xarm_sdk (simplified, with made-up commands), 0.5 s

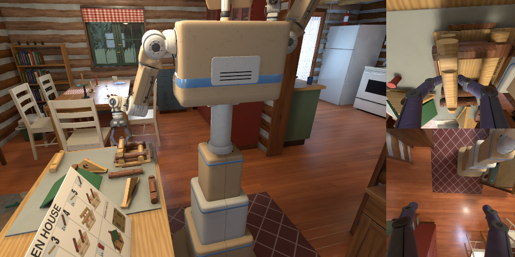R 284 -377 545, 0 0 -100, 0 100 0, 126, tips 0 -74 146, 0 74 147. L 258 489 85, -28 0 -96, 0 -100 0, 23, tips 0 19 145, 0 -21 146. Base. Camera -867 344 635, 89 -21 -40, -24 -97 -1
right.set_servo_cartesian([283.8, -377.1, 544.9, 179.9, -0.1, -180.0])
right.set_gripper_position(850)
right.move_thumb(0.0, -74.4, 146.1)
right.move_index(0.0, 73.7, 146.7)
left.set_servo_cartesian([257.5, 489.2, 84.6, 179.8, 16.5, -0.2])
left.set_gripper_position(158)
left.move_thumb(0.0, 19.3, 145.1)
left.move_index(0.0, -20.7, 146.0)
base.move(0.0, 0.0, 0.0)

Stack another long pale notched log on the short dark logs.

right.move_index(0.0, 73.6, 146.8)
left.set_servo_cartesian([257.9, 488.0, 68.7, 179.9, 16.4, -0.2])
left.set_gripper_position(59)
left.move_thumb(0.0, -2.5, 134.9)
left.move_index(0.0, 12.4, 129.7)
base.move(0.0, 0.1, 0.0)
